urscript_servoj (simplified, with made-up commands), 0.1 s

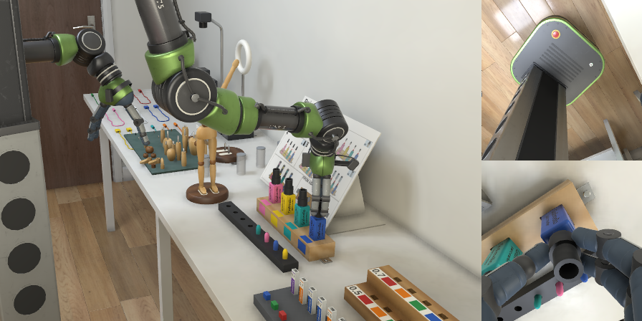R joints 13 9 71 34 -65 110, 529 -272 119, -7 -4 -100, -67 -73 8, 15, tips 0 -16 145, 12 16 146, -12 16 146. L joints -2 -43 132 34 -67 119, 236 160 243, 0 0 -100, 57 -82 0, 126, tips 0 75 145, 12 -74 147, -12 -74 147. Torso joints 828. Base. Camera -415 -1144 697, 59 73 -34, 78 -63 1
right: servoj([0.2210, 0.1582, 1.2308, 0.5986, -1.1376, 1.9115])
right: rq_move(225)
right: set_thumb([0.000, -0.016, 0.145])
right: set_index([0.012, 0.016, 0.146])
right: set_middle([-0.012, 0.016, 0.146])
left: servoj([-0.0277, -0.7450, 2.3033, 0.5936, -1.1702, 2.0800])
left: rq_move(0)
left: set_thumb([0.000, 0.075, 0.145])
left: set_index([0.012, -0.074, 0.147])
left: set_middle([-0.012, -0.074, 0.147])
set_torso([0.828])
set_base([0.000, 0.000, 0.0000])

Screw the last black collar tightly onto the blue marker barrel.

right: servoj([0.1641, 0.0874, 1.3166, 0.3273, -0.8402, 2.5922])
right: rq_move(254)
right: set_thumb([0.000, -0.002, 0.140])
right: set_index([0.012, 0.005, 0.142])
right: set_middle([-0.012, 0.005, 0.142])
left: servoj([-0.0286, -0.7450, 2.3035, 0.5932, -1.1697, 2.0808])
set_base([0.000, 0.000, -0.0003])
